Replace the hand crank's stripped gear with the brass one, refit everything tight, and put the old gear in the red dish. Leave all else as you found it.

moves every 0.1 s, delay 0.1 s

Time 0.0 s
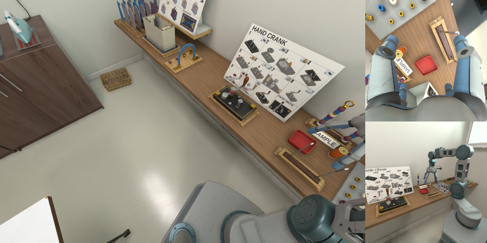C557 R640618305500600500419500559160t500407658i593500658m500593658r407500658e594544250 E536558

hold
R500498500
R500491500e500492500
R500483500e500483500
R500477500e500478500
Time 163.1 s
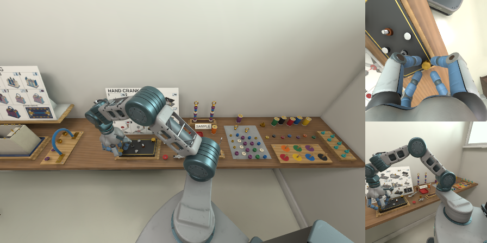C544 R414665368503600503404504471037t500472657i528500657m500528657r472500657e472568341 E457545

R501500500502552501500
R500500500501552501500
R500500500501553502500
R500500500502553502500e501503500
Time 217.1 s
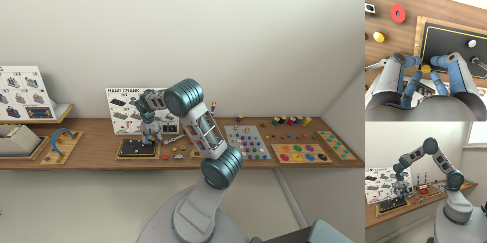C544 R457670388500600500423500564037t500472657i528500657m500528657r472500657e501565347 E457545

R500501500500552501500
R500500500500552501500
R500499500500553500500
R499500500500553500500e501502499
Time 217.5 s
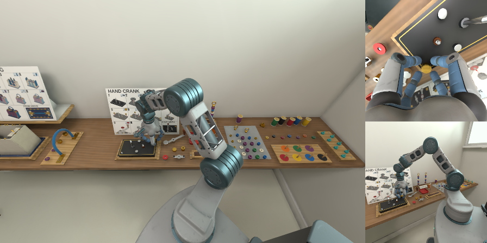C544 R457670388500600500490500599037t500472657i528500657m500528657r472500657e500565347 E457545

R500500500500552500500
R501500500500552500500
R499500500500552501500
R499500500500552501500
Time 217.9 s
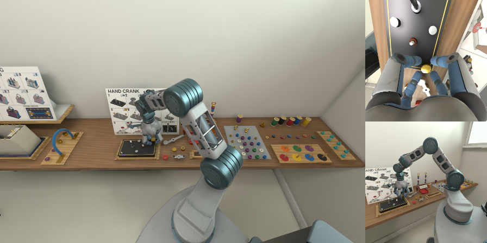C544 R457670388500600500563500578037t500472657i528500657m500528657r472500657e500565347 E457545

R501499500500552500500
R501500500500552500500e500501500
R500500500500552500500
R500500500500553500500
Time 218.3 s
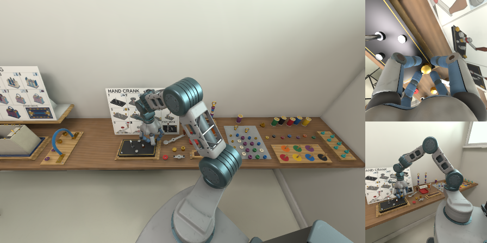C544 R457669388500600500599500511037t500472657i528500657m500528657r472500657e500564347 E457545

R499500500500553500500
R500500500500541500500
R500499500500520500500
hold
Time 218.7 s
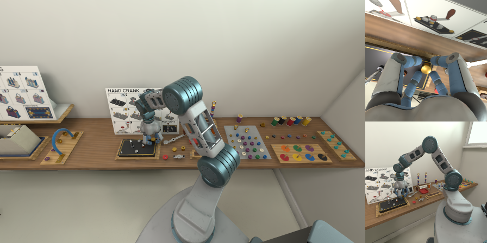C544 R457669388500600500586500448037t500472657i528500657m500528657r472500657e500563347 E457545

hold
hold
Rt500505500i496500500m500495500r504500500
hold
Rt500505500i496500500m500495500
